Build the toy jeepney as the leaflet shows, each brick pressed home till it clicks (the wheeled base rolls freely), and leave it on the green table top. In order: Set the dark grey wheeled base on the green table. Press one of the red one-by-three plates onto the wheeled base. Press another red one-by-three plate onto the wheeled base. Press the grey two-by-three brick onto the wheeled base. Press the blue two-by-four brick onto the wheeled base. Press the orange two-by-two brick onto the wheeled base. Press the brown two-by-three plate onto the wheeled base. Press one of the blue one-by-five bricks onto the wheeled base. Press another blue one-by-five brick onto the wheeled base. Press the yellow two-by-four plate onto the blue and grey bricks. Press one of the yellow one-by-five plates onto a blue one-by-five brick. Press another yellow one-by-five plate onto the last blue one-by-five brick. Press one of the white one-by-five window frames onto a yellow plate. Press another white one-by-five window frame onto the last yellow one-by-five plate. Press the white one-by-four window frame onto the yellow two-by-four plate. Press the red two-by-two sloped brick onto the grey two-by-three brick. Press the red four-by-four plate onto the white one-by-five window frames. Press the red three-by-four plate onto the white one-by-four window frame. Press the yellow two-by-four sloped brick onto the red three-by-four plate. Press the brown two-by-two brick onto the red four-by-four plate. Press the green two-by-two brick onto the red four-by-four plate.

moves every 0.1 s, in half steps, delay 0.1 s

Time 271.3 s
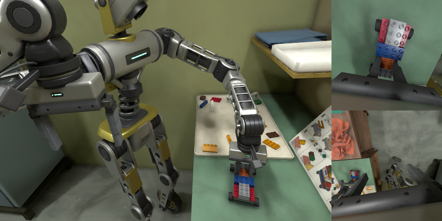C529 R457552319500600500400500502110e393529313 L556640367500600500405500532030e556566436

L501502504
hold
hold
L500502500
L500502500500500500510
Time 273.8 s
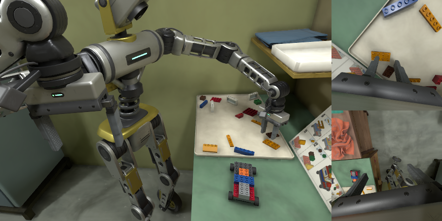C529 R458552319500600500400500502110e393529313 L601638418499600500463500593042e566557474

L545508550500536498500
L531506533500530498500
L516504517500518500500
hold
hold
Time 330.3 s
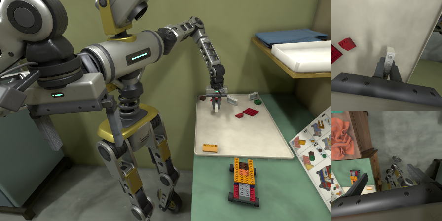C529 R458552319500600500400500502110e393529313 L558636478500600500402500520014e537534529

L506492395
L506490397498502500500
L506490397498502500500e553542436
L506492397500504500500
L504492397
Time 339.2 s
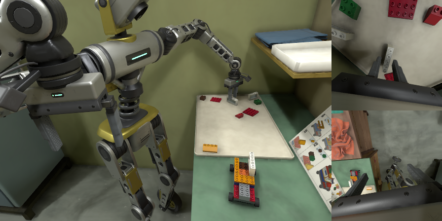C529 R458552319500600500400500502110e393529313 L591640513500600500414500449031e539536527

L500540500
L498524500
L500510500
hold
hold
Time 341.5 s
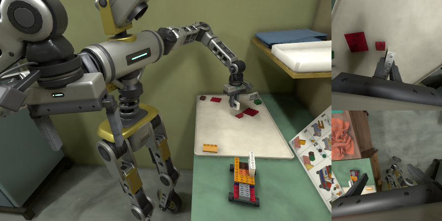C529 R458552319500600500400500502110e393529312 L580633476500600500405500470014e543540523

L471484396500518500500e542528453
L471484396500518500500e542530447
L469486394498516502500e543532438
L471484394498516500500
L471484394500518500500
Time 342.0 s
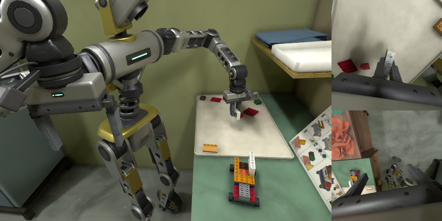C529 R458552319500600500400500502110e393529312 L572628445500600500401500488014e554548510

L469486396500518500500
L471484396500518500500
L471484396500516500500
L471484394500518500500
L471484394498518500500e518508398
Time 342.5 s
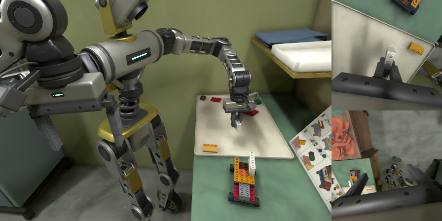C529 R458552319500600500400500502110e393529313 L564624417500600501400500504014e564556487

L471484396498518500500
L471484396500516500500
L471488394500516500500
L471494396498518498500
L475510415498518498500
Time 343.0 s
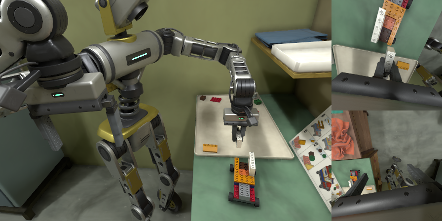C529 R458552319500600500400500502110e393529312 L556620388500600501402499520014e566558459

L484528438500516500500
L491546467500510500500
L496554489
L500548500
L502532502
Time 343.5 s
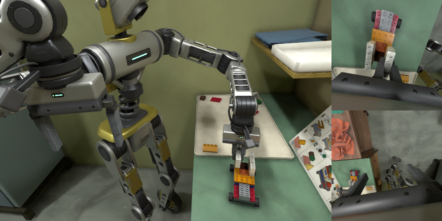C529 R458552319500600500400500502110e393529312 L552628374500600501405500531014e561562444

L500516500
hold
hold
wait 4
L500502502
L502504502
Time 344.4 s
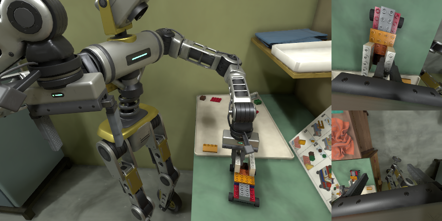C529 R458552319500600500400500502110e393529312 L552632374500600500405500531014e560564444

L500506502
L500508500
L502506500
L504504497
L500516500
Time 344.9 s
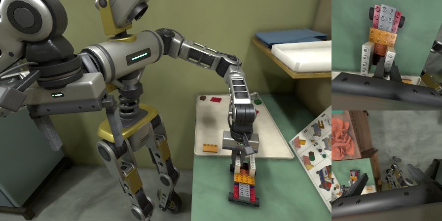C529 R458552319500600500400500502110e393529312 L552634374500600500405500531014e560564444

L496530501
L496528503
L497524505
L499514506
L501504506
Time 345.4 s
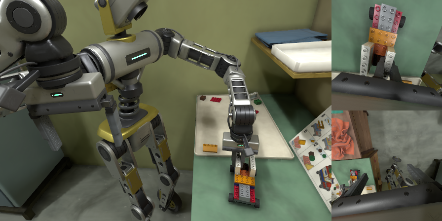C529 R457552319500600500400500502110e393529313 L552634374501600500405501531014e559565444

L501502504
hold
hold
hold
L498502500500500500510
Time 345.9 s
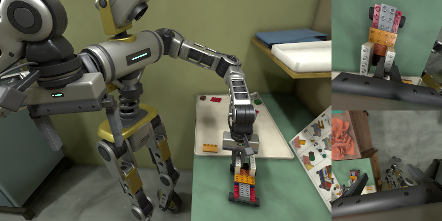C529 R458552319500600500400500502110e393529312 L552634374500600500405500531014e560565444

L498502500500500500508
L500498498
L500484498
L500466500
L500450500
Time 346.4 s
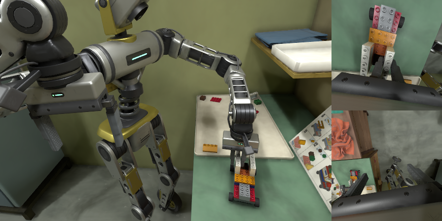C529 R458552319500600500400500502110e393529312 L552632374500600500405500531022e560564444

L503442505500498500500
L516446527500494500500
L529460555500492500540
L540480578500490500540
L545498591500488500540
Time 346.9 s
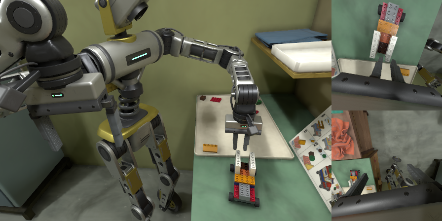C529 R458552319500600500400500502110e393529312 L555620380501600500404501528022e564558451

L548508597502488500540
L548512597502490502540
L547512595500490502540
L547512595500488500536
L548512597500488500500
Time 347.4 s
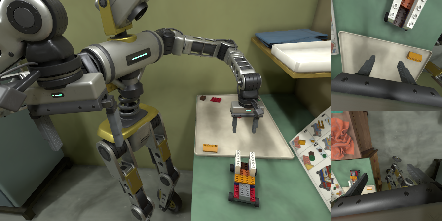C529 R458552319500600500400500502110e393529312 L569622408500600500401500516062e566556477

L550510596500488500500
L548510597500490500500
L547512595502490500500
L544510587502488500500
L540508578500488500500
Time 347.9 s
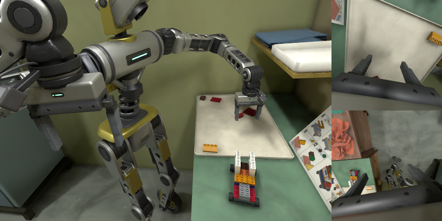C529 R458552319500600500400500502110e393529312 L582625433500600500400500506080e561552498

L530506559500490500500
L520506541500492500500
L510504520
hold
hold
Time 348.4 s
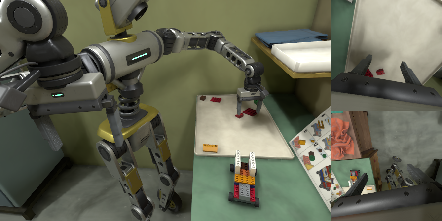C529 R458552319500600500400500502110e393529312 L588626445500600500400500499080e557549506

hold
L500498498
R500506500
R500512500e500512500 Le502502500
R500518500e500520500 Le500510502
R500522500e502524500 Le499516504
R500526500e500528500 L500498502e497520507
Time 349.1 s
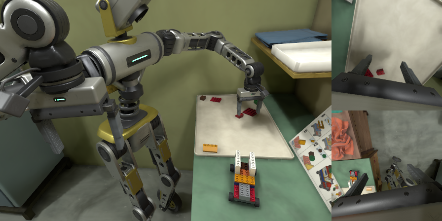C529 R458555319500600500400500502110e393532313 L588626445500600500400500499080e557550507

R500532500e500532500 Le497524507
R500536500e500536500 Le499526504
R500538500e500540500 Le499528504
R500540500e500542500 Le499532504
R500542500e500544500 Le499532504
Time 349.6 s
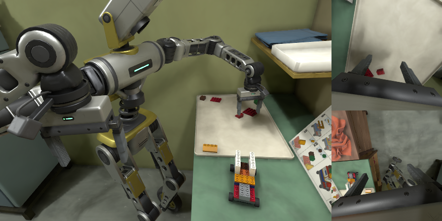C529 R458564319500600500400500502110e393541313 L588626445500600500400500499080e556556508

R500542500e500544500 Le498532502
R500542500e500542500 Le498534502
R500540500e500542500 Le500532502
R500540500e500540500 Le500532500
R500536500e500536500 Le500530500
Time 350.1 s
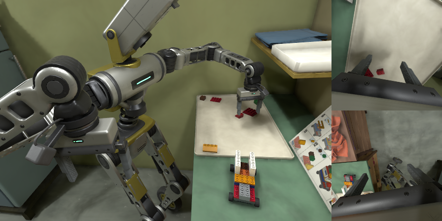C529 R458575319500600500400500502110e393552313 L588626445500600500400500499080e556565509

R500532500e500532500 Le500526500
R500528500e500528500 L500502500e502522500
R500522500e500522500 Le502518498
R500516500e500516500
R500512500e500510500
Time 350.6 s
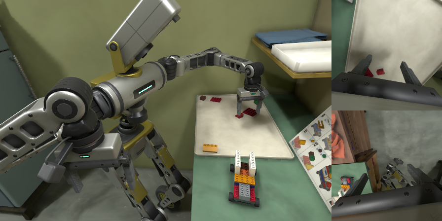C529 R458583319500600500400500502110e393560313 L588626445500600500400500499080e556572510

hold
hold
hold
L510504518500494500500
L520506541500490500500
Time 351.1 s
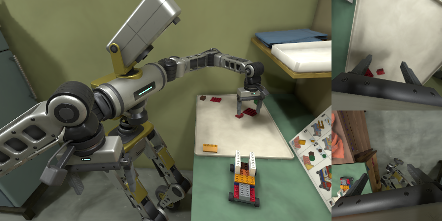C529 R458585319500600500400500502110e393562312 L588626445500600500400500499080e556573510

L534508567500488500500
L541512584500490500500
L545518591500490500500
L547520593500488500500
L547518593500488500500
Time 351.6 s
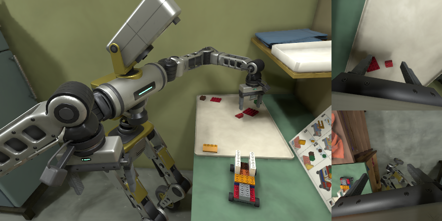C529 R458585319500600500400500502110e393562313 L597629463500600500401500489080e549571517

L547516591500490500500
L545510591502490500500
L545504591502488500500
L547502591500488500500
L547504591500490498500
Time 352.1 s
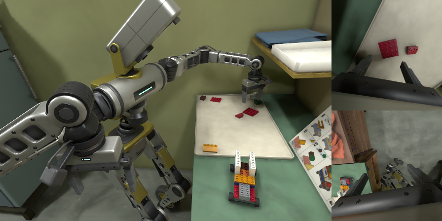C529 R458585319500600500400500502110e393562313 L609632488499600500402500479080e546570521

L545508591502490498500
L545510591502488500500
L543512583500488500500
L539512574500490500500
L529510555502490500500
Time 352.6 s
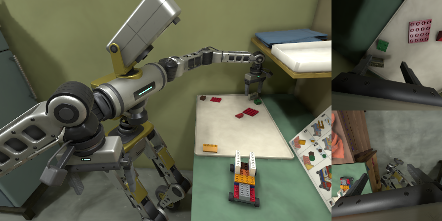C529 R458585319500600500400500502110e393562313 L621634512499600500405499469080e550572517

L519508535502492500500
L509506516
L503502505
hold
hold
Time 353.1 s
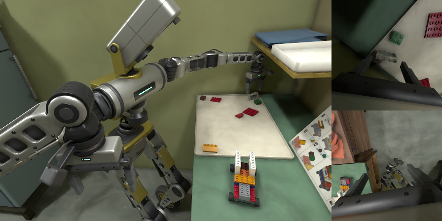C529 R458585319500600500400500502110e393562313 L625636520499600500407499464080e554575511

L502508500
L502518500
L502526498
L500526498
L500520498
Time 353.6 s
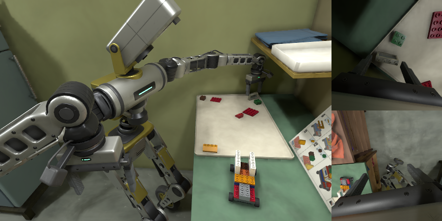C529 R458585319500600500400500502110e393562313 L626639520499600500407500464080e555576510

L500512500
L500506500
hold
hold
L500500500500500498460
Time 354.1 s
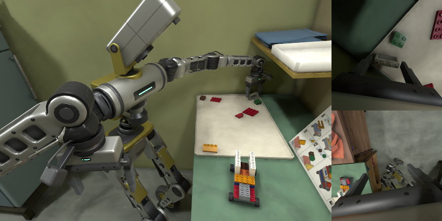C529 R458585319500600500400500502110e393562313 L626642520499600500407500464080e555577510

L500500500500500498460
L500500500500500500460
L500500500500500500490
L500500500500500500490
L500500500500500500490
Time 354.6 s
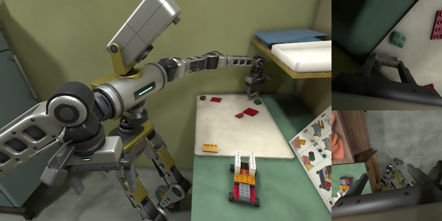C529 R458585319500600500400500502110e393562313 L626642520500600500407500464062e555577510

hold
hold
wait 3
L500472500
L499448496
L489448474500504500500
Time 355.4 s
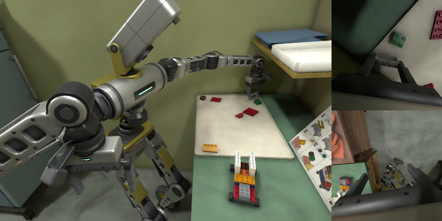C529 R458585319500600500400500502110e393562313 L626640520500600500407500464062e555576511

L475462448500510500500
L464480424500512500500
L457494409500512502500
L455500399498512502500
L455502399498512500500
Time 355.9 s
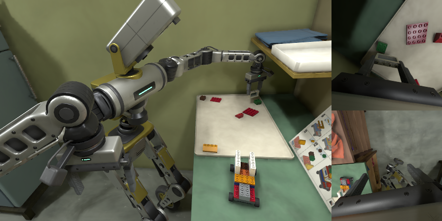C529 R458585319500600500400500502110e393562313 L619632505501600501404501471062e548571519

L455502399498510500500
L455502399500510500500
L455500399500512502500
L455500399498512502500
L455496399498512500500e522502479
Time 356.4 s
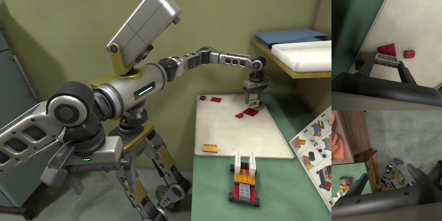C529 R458585319500600500400500502110e393562313 L607632478500600501402501482062e548572519

L456490405500512500500e524500475
L466482421500512500500
L474482440500510502500
L478480449498506500500
L478478449498504500500
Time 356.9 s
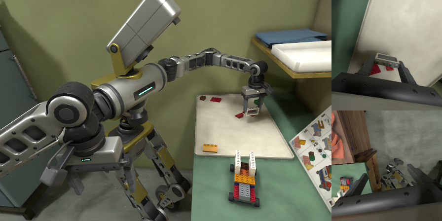C529 R458585319500600500400500502110e393562312 L597629455500600501400500492062e553572513

L478478449500506500500
L480478449500508500500
L478480451500506500500
L475480448
L469480429500506500500
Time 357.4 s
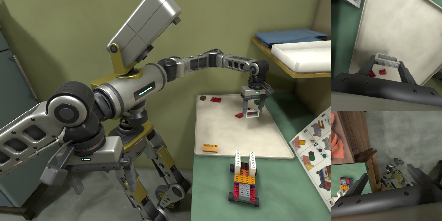C529 R458585319500600500400500502110e393562312 L591623442500600500400500497062e558573506

L462480410500510500500
L456484401500512500500e532498426
L456486401500512502500
L456488401498510500500
L455490399498510500500
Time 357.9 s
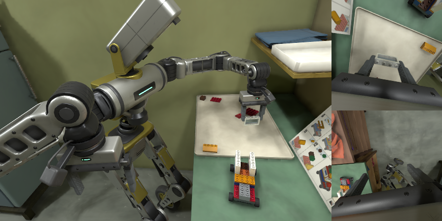C529 R458585319500600500400500502110e393562312 L580618419500600501400500506062e566573488

L456488401500512500500
L456488401500512500500
L456490401500512500500
L456492401498512500500
L455492399498512500500
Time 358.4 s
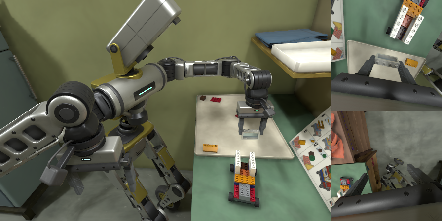C529 R458585319500600500400500502110e393562312 L568615392500600501401500516062e569573462

L455492399500512500500
L456494401500512498500
L458500404498510498500
L466516419498510500500
L474532440498510500500
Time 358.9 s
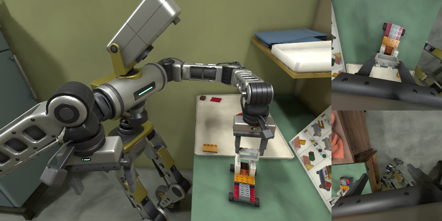C529 R458585319500600500400500502110e393562312 L557614365500600501404500526062e562571436

L485548468498508500500
L496554491
L502546500500500500500
L500534502
L500516500
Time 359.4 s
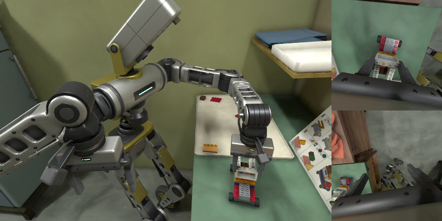C529 R458585319500600500400500502110e393562312 L553625357500600500405500532062e558576428

hold
L500500500
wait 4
L498500500
L498500502
L498502502500500498500
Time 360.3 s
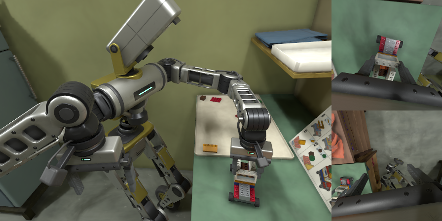C529 R458585319500600500400500502110e393562313 L553627357500600500405500531062e558577429

L500506500
L502506500
L502504500
L500516500
L498530500
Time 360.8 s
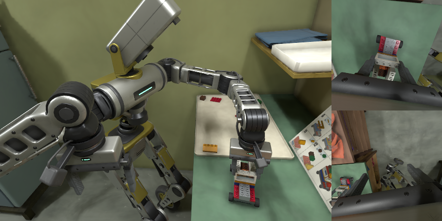C529 R458585319500600500400500502110e393562313 L553628357501600500405501532062e558577429

L498528502500500500500
L498524502
L500514502
L500504502
L500502502
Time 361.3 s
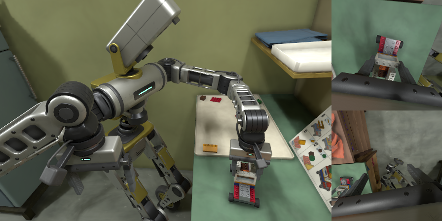C529 R458585319500600500400500502110e393562313 L553629357500600499405500531062e558578429

hold
hold
hold
L500502500500500500510
L500502500500500500509
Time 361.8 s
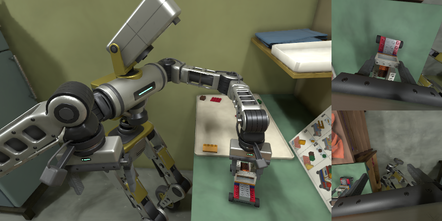C529 R458585319500600500400500502110e393562312 L553629357500600500405500531062e558578429

hold
hold
L500488500
L500466500
L505454517500496500500
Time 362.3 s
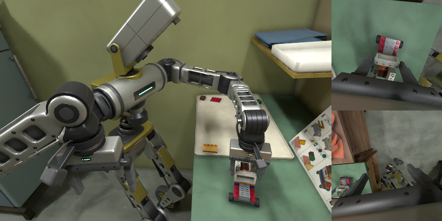C529 R458585319500600500400500502110e393562312 L553628357500600500405500531071e558577429

L513456544500488500500
L522468571500484500500
L526488591500482500500
L530502600500480500477
L531510602500480502500
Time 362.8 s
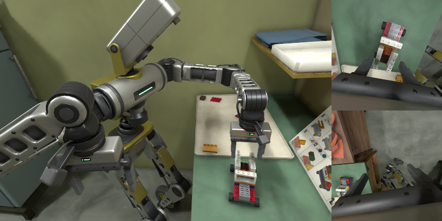C529 R458585319500600500400500502110e393562313 L557619371501600499402501521071e565574442

L531512602502482502500
L531514602502482502500
L530516600500482500500
L530518600500482500500
L530520600502480502500
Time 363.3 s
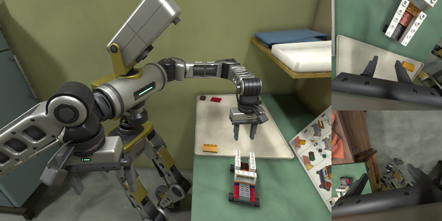C529 R458585319500600500400500502110e393562313 L565623398501600499400501504048e569576470

L530522600502480502500
L530524600500482500500
L530524600500482500500
L530524600500482500500
L530522600500482500500
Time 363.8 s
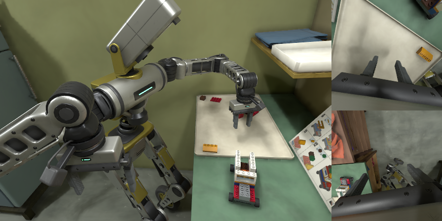C529 R458585319500600500400500502110e393562313 L573628425500600500401500486048e563577497

L530522600502480500500
L530524600502480500500
L530524600500482500500
L530522600500482500500
L529522594500482500500
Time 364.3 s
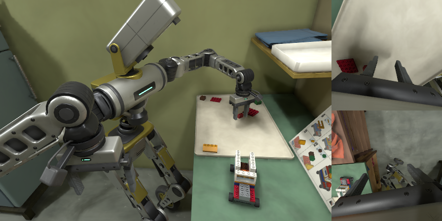C529 R458585319500600500400500502110e393562313 L581634449500600500404500470048e550573517

L525522587500480500500
L520518571500482500500
L514512552500484500500
L510506531502488500500
hold
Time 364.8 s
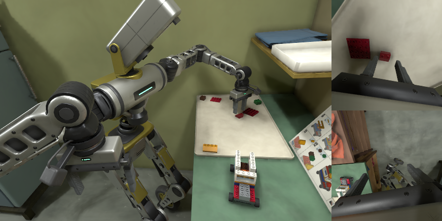C529 R458585319500600500400500502110e393562313 L587639472500600499411500455048e541568526

hold
L500500498
hold
L500506498
L498516498500502502500
L498524498
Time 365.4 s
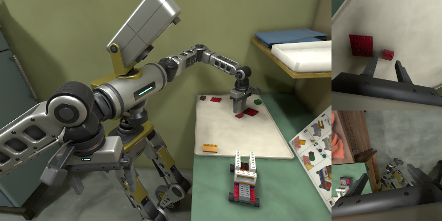C529 R458585319500600500400500502110e393562312 L588640474500600500413501451048e540568526

L500530500
L500528500
L500520500
L500510500
hold
